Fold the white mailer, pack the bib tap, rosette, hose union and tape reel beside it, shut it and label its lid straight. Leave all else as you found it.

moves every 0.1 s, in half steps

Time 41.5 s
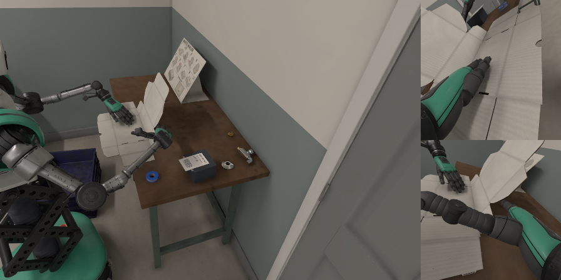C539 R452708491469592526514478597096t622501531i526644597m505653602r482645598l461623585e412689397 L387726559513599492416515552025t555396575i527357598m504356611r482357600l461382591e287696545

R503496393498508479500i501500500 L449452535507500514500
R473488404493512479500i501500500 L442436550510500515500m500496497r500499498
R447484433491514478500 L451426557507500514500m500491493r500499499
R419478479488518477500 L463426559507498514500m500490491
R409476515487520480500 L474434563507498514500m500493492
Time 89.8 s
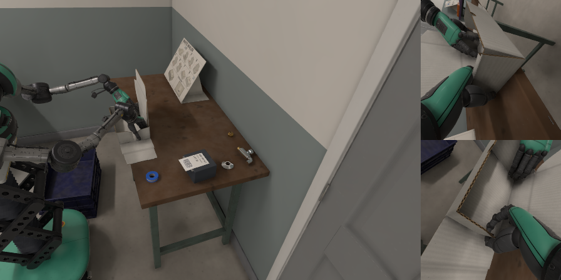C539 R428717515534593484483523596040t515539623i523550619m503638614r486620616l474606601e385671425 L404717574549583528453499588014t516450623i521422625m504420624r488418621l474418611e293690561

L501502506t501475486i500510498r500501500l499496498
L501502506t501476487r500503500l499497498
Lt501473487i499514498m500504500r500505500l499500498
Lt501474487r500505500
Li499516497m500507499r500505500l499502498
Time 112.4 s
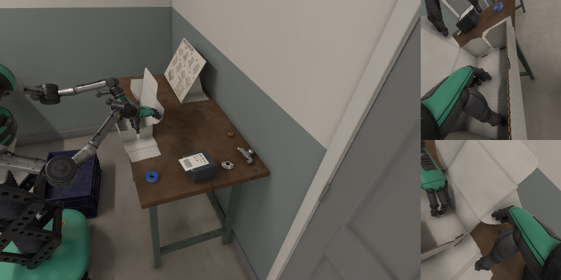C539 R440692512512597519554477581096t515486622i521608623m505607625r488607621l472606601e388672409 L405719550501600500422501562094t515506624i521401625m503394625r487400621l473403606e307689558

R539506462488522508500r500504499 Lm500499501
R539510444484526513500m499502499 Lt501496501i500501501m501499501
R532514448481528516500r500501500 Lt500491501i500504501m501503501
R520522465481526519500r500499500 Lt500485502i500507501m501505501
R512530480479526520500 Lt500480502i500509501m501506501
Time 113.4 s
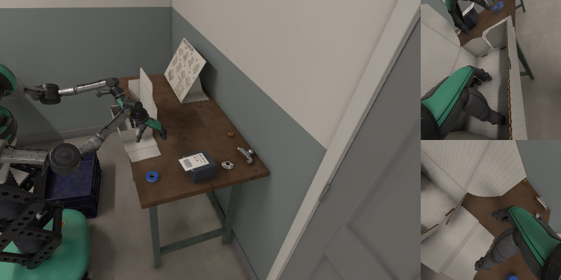C539 R445704498487599491581516556096t515486622i521608623m504609624r488609620l472606601e389667418 L405719550501600500421501562091t515505625i521404626m504394624r487400621l473403606e307689558

R504504503
Lt500489501m501504501
R504510503 Lt500487501m501505501
R505542504 L496530502i500505501
R505574504e495522498 L496526502
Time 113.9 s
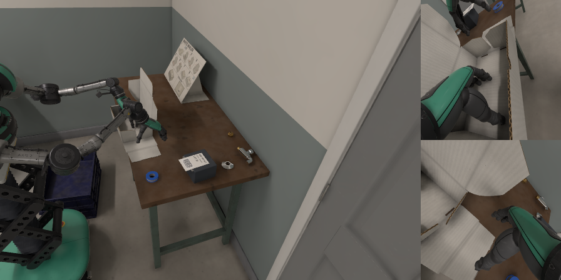C539 R446706498487599492581515556096t515486622i521608623m504609624r488609620l472606601e388668417 L405719550501600500421500562091t515504625i521403626m504394624r487400621l473402606e307688558

R504572503 L498522501t500489502i500504501
R504544503 L498518501t500485502i500506501
R504520503 L496516502t500484502i499507501m500506502
R501508502 Lt500487502i499505501
Lt500490501m500505501
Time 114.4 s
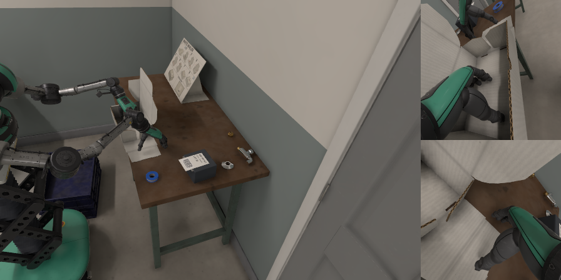C539 R446717498487599491581516556096t515486622i521608623m504609624r488609620l472606601e387671417 L405719550500600500421500562085t515500626i521405627m504394625r487400621l473402606e307689558

hold
L498518501t501491501i500503500
Lt501492501
hold
R501500502 Lt501495500i500501500m500503501
Lt501496500
Lt501497500m500502501
Lt501499501i500499500
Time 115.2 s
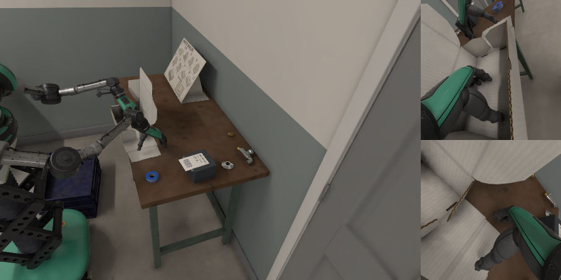C539 R446716498487599491581516556096t515486622i521608623m504609624r488609620l472606601e387671417 L405719550500600500422500562083t514499625i521406626m504396625r487400621l473402606e308688558

Lt501501500i500498500
Lt501502500
Lt501499500i501500500
R501504502 Lt501498500i500501500
R501506502 Lm500502500
hold
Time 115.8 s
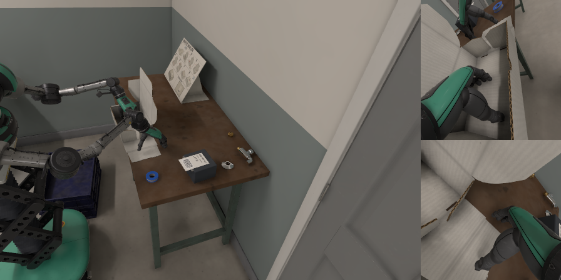C539 R446717498487599491581516556096t515486622i521608623m504609624r488609620l472606601e387671417 L405719550500600500422500562084t515500625i521405626m504396625r487400621l473402605e308689558

R503506501 Lt501499501
Lt501501500i500499500m500501501
R492506497 Lt501502500i500498500
R477506490m500500501 Lt501500500i500499500
R467506483498504501500 Li500501500m500502501
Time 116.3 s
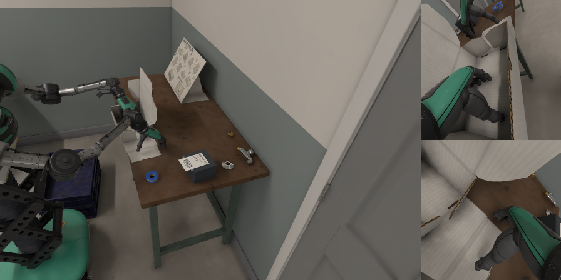C539 R444717497487599492581515556096t515486622i521608623m504610624r488609620l472606601e387673415 L405719550500600500422500562085t515500626i521403626m504396625r487400621l473402605e308688558

R468506482498508501500m500498501 Lt500498500
R472506485498512501500m500496501 Lt501497500i500502500
R475506486499512503500i500499500 Li500501500
R475506486499514503500m500495501 Lt501498500
R475506486497514504500m501492502 Lt501500500i500499500
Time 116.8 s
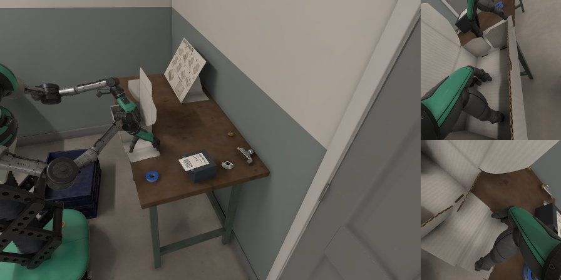C539 R437717494488599493586514549096t515486622i521605624m504614623r488609620l472606601e387677408 L405719550500600500422500562084t514500625i521405626m505396625r487400621l473402605e308689558

R478506489497512504500i500503498m500490502 Lt501501500i500498500m499501501
Rm500489502 L497518504t501502500
Ri500505497m500488502 Li500498499
Ri500506497m500487503
Ri500507496m499486502 Lt501499501i500499500
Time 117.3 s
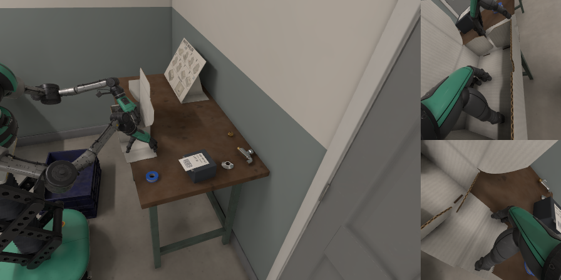C539 R434717493487599494588514545096t515486622i521605624m505613623r488609620l472606601e386677407 L405719550500600500422500563087t514502625i521403626m505397625r487400621l473402605e307689558

Ri500507496m499485503 L497516504t501500500
R497508499i501507496m499485503 L497510504
Ri500502498 L497504504t501496500i500503500m499502500
R494508496i500500499 L497502504t501492501i500504501m499503501
R487508493m500489502 Lt501494501
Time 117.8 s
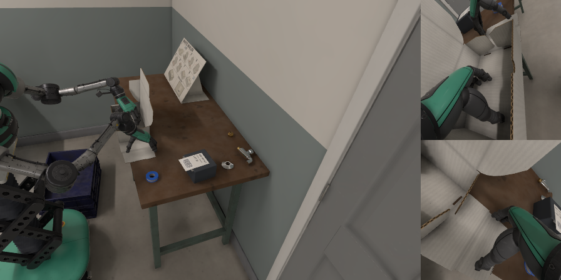C539 R434717493487599494588514544096t515486622i521606624m504606625r488609620l472606601e386678406 L404719550500600500422500562085t514500625i521405626m505396625r487400621l473402605e307689558

R484508490i500502499 Lt501497501i500501500m499502501
R485506492m500493501 Lt501501500i500499499
Rm500494501
Rm500496501
Lt500501500i500499500
Rm501498500 Lt500502500i500499500m499500500
Rm501499500 Lt500503499i500499500
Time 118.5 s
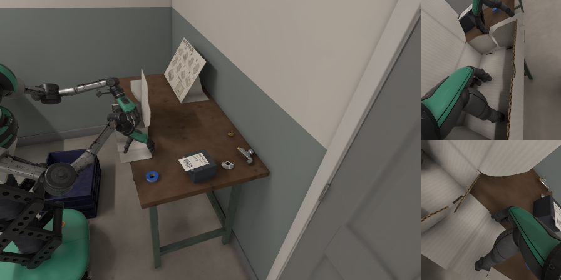C539 R432717491487599494589515544096t515486622i521604625m503604625r488609620l472606601e386678405 L404718550500600500422500562084t515499626i521404626m505397625r487400621l473402605e307689558

R497508499
Ri501505498m501500501 Lt500501500
R500500500t500496498i501508496m501505499r500503498l500504497 L499506503t500501500
R505488502t500491495i501514491m501511494r500508495l501505496 L499514503t500501500i500499500
R497474495503496496500t500487492i500517488m501516490r500509494l500510492 L499520503
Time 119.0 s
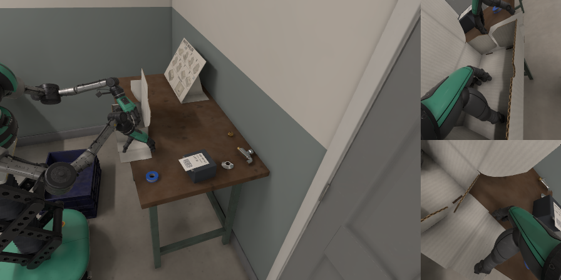C539 R432716491486599493588515544096t515482620i521611622m504609623r488612618l473607600e386678405 L404719550500600499422500562087t515502625i521403626m505397625r487400621l473402605e307689558

R476464479510492484500t500485490i500516487m500519487r500516488l498513489 L499526503
R453468461516488474500t500487490i500513489m499512492l496515485 L497530504
R442474453518484470500m499509493
R431490457518484473500r500505496l498506493 Lt500501500
R411508467514484479500t500498498e465516410
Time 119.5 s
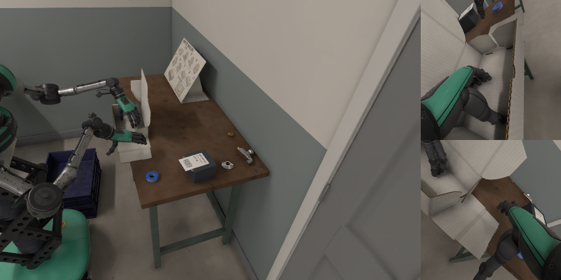C539 R419709482509599507583488554096t515465608i522629607m504630608r488630605l470624585e382682385 L405719550501600500422500562088t515503625i521402626m505399624r487400621l473402605e307689558

R399524473513482482500e461516419 Li500499500m499498501
R402532472513482482500e456512419
R412540464511490483500
R422542462511504483500
R429550467511520486500 Lt500499500i500501500m499499501
